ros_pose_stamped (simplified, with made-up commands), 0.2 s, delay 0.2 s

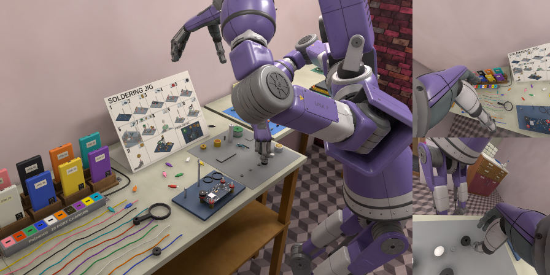R 276 -219 60, 0 0 -100, -30 95 0, 35, tips 15 22 124, 24 72 125, 6 72 125, -10 40 67. L 464 110 541, 0 0 -100, -100 0 0, 96, tips 15 12 123, 21 -106 124, 4 -106 125, -13 -107 122. Base. Camera 281 1041 877, 14 -84 -52, -98 -19 3
right_pose: {position: {x: 0.2765, y: -0.2189, z: 0.0597}, orientation: {x: -0.150, y: 0.989, z: 0.001, w: 0.001}}
right_gripper: {position: 0.0349}
right_thumb: {thumb_x: 0.0148, thumb_y: 0.0221, thumb_z: 0.1239}
right_index: {index_x: 0.0237, index_y: 0.0716, index_z: 0.1254}
right_middle: {middle_x: 0.0065, middle_y: 0.0724, middle_z: 0.1249}
right_ring: {ring_x: -0.0099, ring_y: 0.0403, ring_z: 0.0666}
left_pose: {position: {x: 0.4640, y: 0.1104, z: 0.5411}, orientation: {x: 0.707, y: -0.708, z: 0.002, w: 0.001}}
left_gripper: {position: 0.0960}
left_thumb: {thumb_x: 0.0151, thumb_y: 0.0120, thumb_z: 0.1231}
left_index: {index_x: 0.0211, index_y: -0.1057, index_z: 0.1242}
left_middle: {middle_x: 0.0040, middle_y: -0.1062, middle_z: 0.1253}
left_ring: {ring_x: -0.0125, ring_y: -0.1069, ring_z: 0.1215}
base: {forward: 0.0000, left: 0.0000, turn_left: 0.000}

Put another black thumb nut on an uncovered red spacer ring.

right_pose: {position: {x: 0.2694, y: -0.2298, z: 0.0531}, orientation: {x: -0.172, y: 0.985, z: 0.000, w: -0.002}}
right_gripper: {position: 0.0350}
right_thumb: {thumb_x: 0.0147, thumb_y: 0.0219, thumb_z: 0.1239}
right_index: {index_x: 0.0237, index_y: 0.0706, index_z: 0.1249}
right_middle: {middle_x: 0.0065, middle_y: 0.0719, middle_z: 0.1249}
right_ring: {ring_x: -0.0099, ring_y: 0.0403, ring_z: 0.0668}
left_pose: {position: {x: 0.4647, y: 0.1106, z: 0.5409}, orientation: {x: 0.707, y: -0.708, z: 0.002, w: 0.001}}
